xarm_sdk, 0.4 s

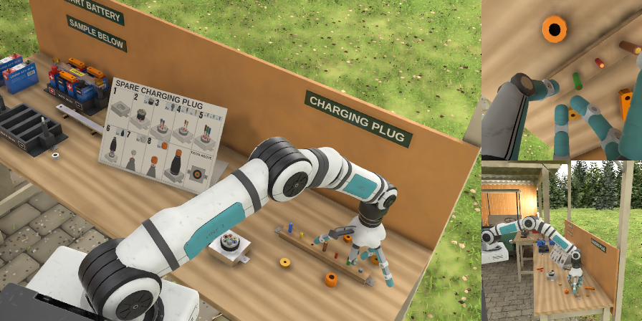R 600 -404 83, 0 1 -100, 95 -30 -1, 22, tips 0 -19 146, 112 -37 129, 11 15 146, -11 15 147, -113 -37 129. Base. Camera -404 -348 1207, 73 22 -65, 33 -94 5
arm.set_servo_cartesian([600.2, -404.4, 83.2, -179.5, -0.5, 72.3])
arm.set_gripper_position(116)
arm.move_thumb(0.0, -18.7, 146.3)
arm.move_index(112.5, -36.6, 129.0)
arm.move_middle(11.1, 15.1, 146.4)
arm.move_ring(-11.3, 15.1, 146.6)
arm.move_little(-112.7, -37.0, 129.0)
base.move(0.0, 0.0, 0.0)

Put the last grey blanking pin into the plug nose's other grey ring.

arm.set_servo_cartesian([603.7, -426.3, 38.9, -179.9, -0.2, 72.3])
arm.move_thumb(0.0, -18.6, 145.6)
arm.move_index(112.5, -36.6, 129.5)
arm.move_middle(10.9, 14.5, 146.3)
arm.move_ring(-11.0, 14.8, 146.4)
arm.move_little(-112.0, -36.2, 129.7)
